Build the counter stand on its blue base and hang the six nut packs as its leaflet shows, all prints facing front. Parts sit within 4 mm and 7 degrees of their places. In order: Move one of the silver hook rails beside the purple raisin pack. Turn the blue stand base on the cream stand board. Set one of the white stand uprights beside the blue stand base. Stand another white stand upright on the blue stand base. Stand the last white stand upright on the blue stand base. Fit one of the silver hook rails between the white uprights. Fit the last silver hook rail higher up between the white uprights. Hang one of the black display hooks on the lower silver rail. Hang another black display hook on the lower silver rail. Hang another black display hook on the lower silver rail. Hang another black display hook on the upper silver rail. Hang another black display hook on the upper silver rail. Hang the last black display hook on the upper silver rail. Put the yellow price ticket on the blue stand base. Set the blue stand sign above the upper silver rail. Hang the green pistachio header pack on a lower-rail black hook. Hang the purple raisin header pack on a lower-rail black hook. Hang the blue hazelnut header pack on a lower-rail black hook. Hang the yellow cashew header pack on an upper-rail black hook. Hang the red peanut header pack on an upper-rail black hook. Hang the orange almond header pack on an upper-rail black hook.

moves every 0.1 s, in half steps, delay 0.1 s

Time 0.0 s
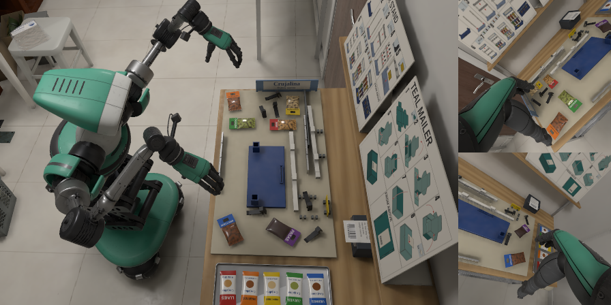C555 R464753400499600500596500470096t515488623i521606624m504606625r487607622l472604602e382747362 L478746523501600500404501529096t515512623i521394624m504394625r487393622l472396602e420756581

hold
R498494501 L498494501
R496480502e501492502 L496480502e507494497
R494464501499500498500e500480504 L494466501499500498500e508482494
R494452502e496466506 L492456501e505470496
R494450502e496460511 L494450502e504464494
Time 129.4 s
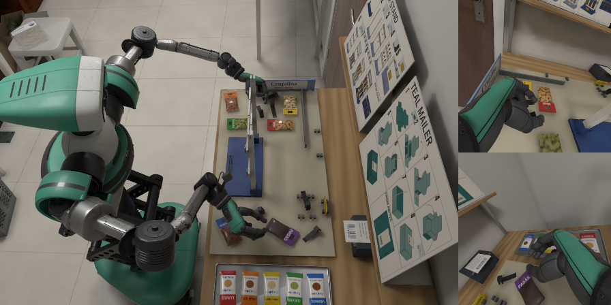C555 R509785376586551499499499400016t515531625i524562625m507562626r490540566l478539560e443721337 L513798518517560422402501480017t515476625i515431626m506456574r490460566l478461560e401742552

L507548495
L506552498
L502542499e504536489
L497524499e499526494
hold
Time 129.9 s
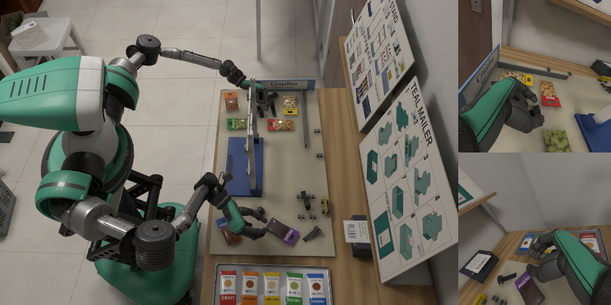C555 R509785376586551499499499400016t515531625i524562625m507562626r490540566l478539560e443721337 L514810517516559421402501481017t515476625i515431626m506456574r490460566l478461560e404751550

hold
hold
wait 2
L500500500t500493500i500506500
hold
Lt500493500i500506500
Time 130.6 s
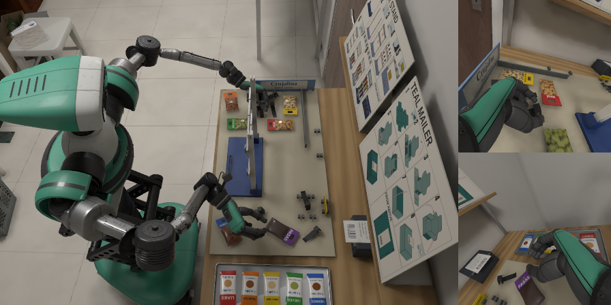C555 R509785376586551499499499400016t515531625i524562625m507562626r490540566l478539560e443721337 L514810517516559421402501480011t515471625i515435626m506456574r490460566l478461560e404751550

L500498500t500494500i500506500
Lt500495500i500506500
Lt500494500i501507500
Lt501496498i501505498
Lt501491497i502509497m500500498r500499498l501499498
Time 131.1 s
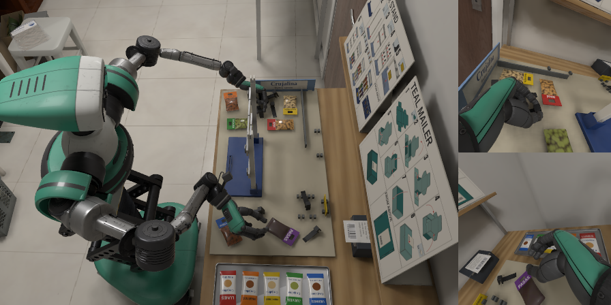C555 R509785376586551499499499400016t515531625i524562625m507562626r490540566l478539560e443721337 L514809517516559421402501480004t515467625i516440627m506456574r490460566l478461560e404751550

Lt501487495i502512495m500500497r500500497
Lm500500497r500500497l501499497
L500482500t501487496i501513496m500500497r500500497
L500454500i502513496m500500497r500500497l500500498
L501434497502498504500m500500497r500500497l500500498
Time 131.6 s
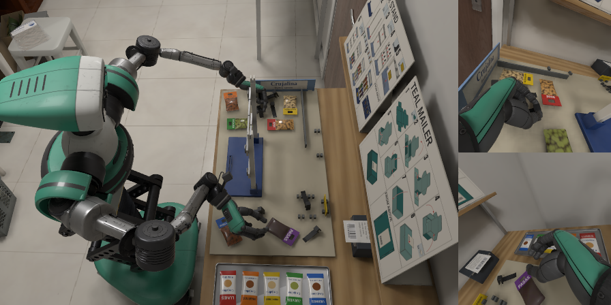C555 R509785376586551499499499400016t515531625i524562625m507562626r490540566l478539560e443721337 L514805517516559421402501480003t515466624i516440626m506456570r490460562l479460556e403749551

L502434495504496509500
L507430491507492517500m500500497r500500497l500499498
L511420484509488525500
L512414482511484530500m500500497r500499497l500499498
L512414482514482531500
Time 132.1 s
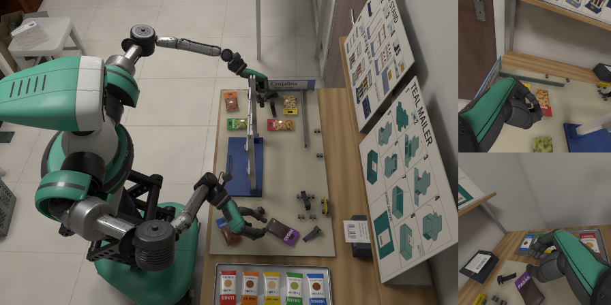C555 R509785376586551499499499400016t515531625i524562625m507562626r490540566l478539560e443721337 L515785514511567427405485472003t515466624i516440626m506456566r490460558l478459553e402739552

L509416481515480530500m500500497l500499498
L504418474515478529500r500499499
L492424466515476524500
L475432457518472521500
L454446448519470514500t502488497m500499499r499499499
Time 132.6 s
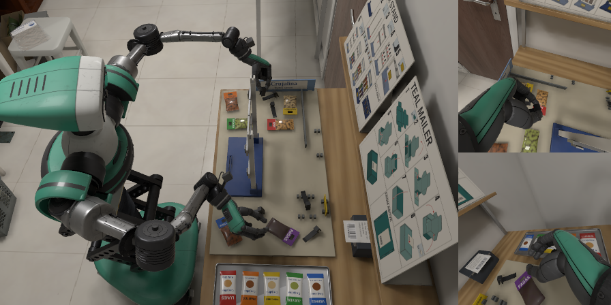C555 R509785376586551499499499400016t515531625i524562625m507562626r490540566l478539560e443721337 L515766508508578438418470452003t515466624i516440626m507456563r490458557l478458551e410738550

L435466441519470503500
L428486435518470496500
L433498435517468495500
L442504438515468494500
L455508441513468494500
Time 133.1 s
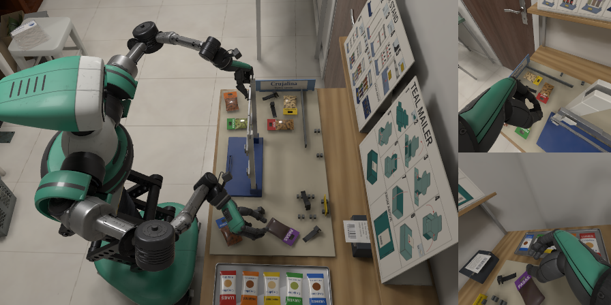C555 R509785376586551499499499400016t515531625i524562625m507562626r490540566l478539560e443721337 L499759493525587458437481424004t515466625i516440626m507455563r490458556l478458551e411737550

L463512446510466493500e558520473
L471514449508464494500
L478514455507468495500
L484512459505472496500e559506461
L489512464505476496500e551462467
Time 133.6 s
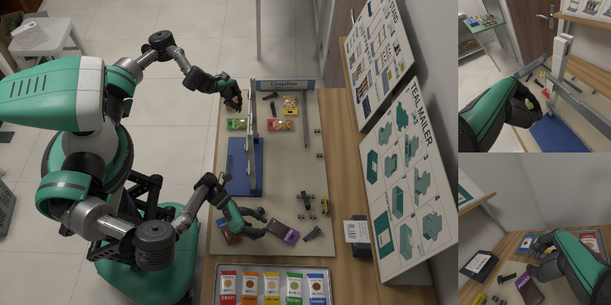C555 R509785376586551499499499400016t515531625i524562625m507562626r490540566l478539560e443721337 L491762480543587477466492406004t515466625i516440626m507455563r490458556l478458551e427742541

L493512464505474496500e549418468
L499514463505472496500e554402453
L510512467507472495500e552418445
L524514474506476498500e545456448
L529512481504484498500e533482460
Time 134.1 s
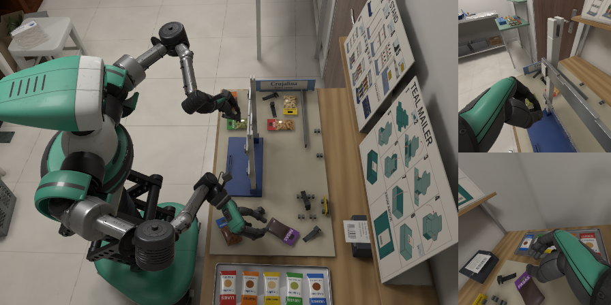C555 R509785376586551499499499400016t515531625i524562625m507562626r490540566l478539560e443721337 L492765472551586492488499401004t515466625i516440626m507455563r490458556l478458551e441723529

L516506491e515496480
L504502498e503498497
hold
hold
L512502502498494501500
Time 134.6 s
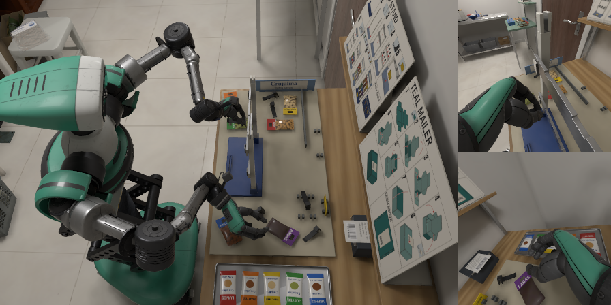C555 R509785376586551499499499400016t515531625i524562625m507562626r490540566l478539560e443721337 L495766470551586496493500400004t515466625i516440626m507455563r490458556l478458551e443722526

L522504501498490501500
L529504501498492501500
L526504500
L515506500500500500500
L504508500
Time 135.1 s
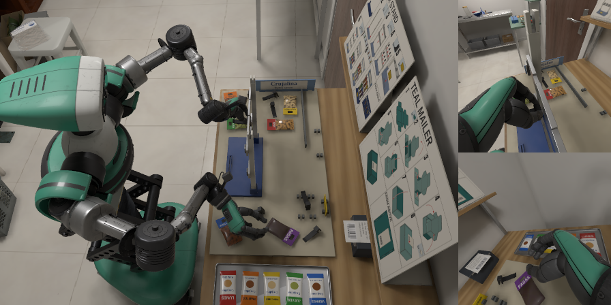C555 R509785376586551499499499400016t515531625i524562625m507562626r490540566l478539560e443721337 L501768470551586497498498400004t515466625i516440626m507455563r490458556l478458551e445723523

L500510500
L498512501
L498512501
L500514500
L500516500
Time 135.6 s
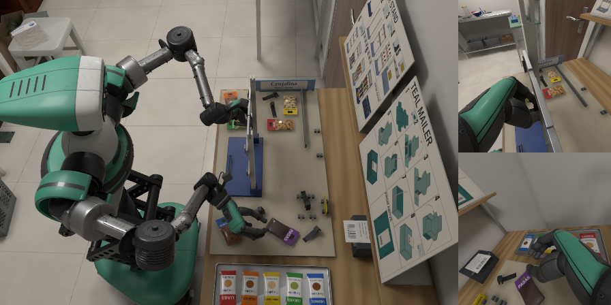C555 R509785376586551499499499400016t515531625i524562625m507562626r490540566l478539560e443721337 L502771470551586497498498400004t515466625i516440626m507455563r490458556l478458551e445725523

L500518500t503487496r500499500
hold
hold
hold
hold
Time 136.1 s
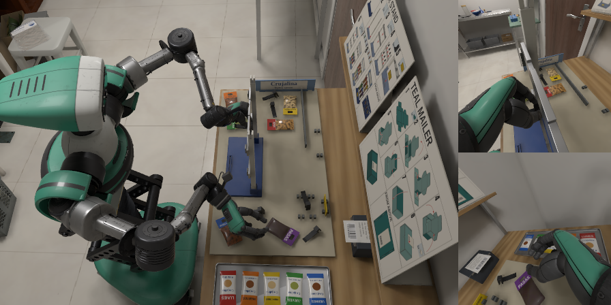C555 R509785376586551499499499400016t515531625i524562625m507562626r490540566l478539560e443721337 L502774470551586497498498400004t516466625i516440626m507455563r490457556l478458551e445726523

L500502500
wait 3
Lt500494498i500506498
Lt500500501i500501500
Lt500501500i500499500
Lt500501500i500498500
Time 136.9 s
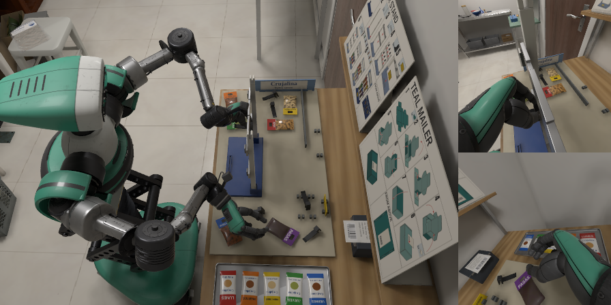C555 R509785376586551499499499400016t515531625i524562625m507562626r490540566l478539560e443721337 L502774470551586497498498400006t516468625i516439626m507455563r490457556l478458551e445726523

Lt500502499i500498499
Lt500503500i500497500
Lt500505500i499495500
Lt500505500i499495500
Li499495501
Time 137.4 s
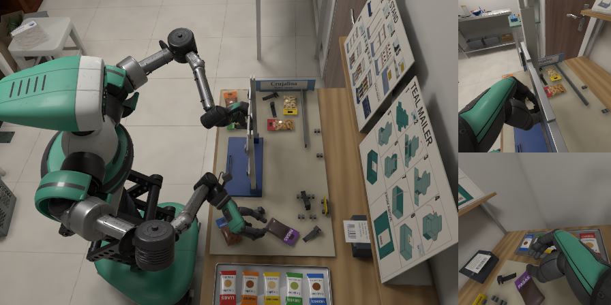C555 R509785376586551499499499400016t515531625i524562625m507562626r490540566l478539560e443721337 L502774470551586497498498400011t517472625i516436625m507455562r490457556l478458551e445726523

Lt500503500i500495501
Lt500501500
Lt500499500
Li499497500
L500500500
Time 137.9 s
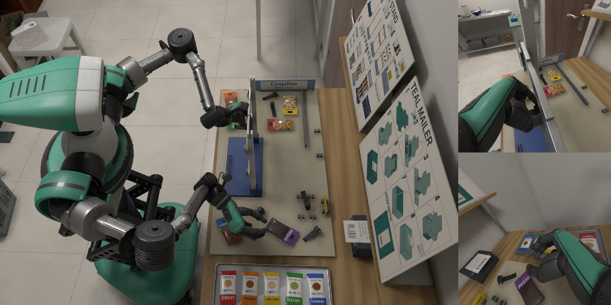C555 R509785376586551499499499400016t515531625i524562625m507562626r490540566l478539560e443721337 L502774470551586497498498400014t516473625i516434626m507455562r490457556l478458551e445726523

L499500498t500499500
L500500496
L500500496
Li500500501
hold
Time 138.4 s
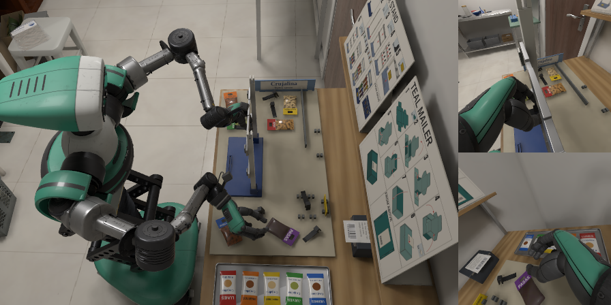C555 R509785376586551499499499400016t515531625i524562625m507562626r490540566l478539560e443721337 L502774470551586498498498400014t517472625i515432626m507455562r490457556l478458551e446726523

Li500502500
hold
R502490490498500496500 Lt499503500i499498500m500501505r500502503l500502503
R507474475494498492500 Li499497500m500502507r500501503l500501503
R508458457497500493500 Lm500501508r500502507l500501504
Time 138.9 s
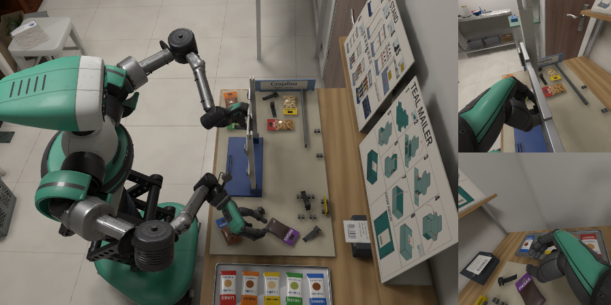C555 R510782372588548498500497400016t515531625i524562625m507562626r490540566l478539560e441719335 L502774469551586498498498400015t516474625i515432626m507457568r490458559l478459554e446726523

R507444447504506494500 Lt499501500r500500504
R501438443506508498500 L499500503i499499500m500500505r500500504l501502504
R494436446503504503500 L498500505i499499499m500500502r500500502e497494503
R491442454501500506500 L493490505i500499499m500500502r500500502l501501503e495488504
R490452463499498507500 L485472505r500500502
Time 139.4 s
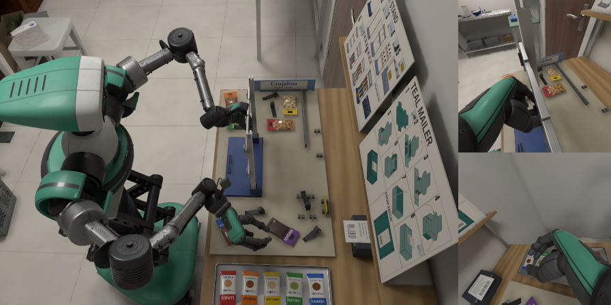C555 R509766358587549497496500400016t515531625i524562625m507562626r490540566l478539560e429712322 L500772470551586497498498400016t515475625i515431625m507457573r490459565l479461559e445725523

R491468475 L477456503i501500500
R495488489 L472452501m499500501r500501501e490468507
L472450501i500501501e487454506
Re500498500 L474452500e485448505
L478464501e486460504
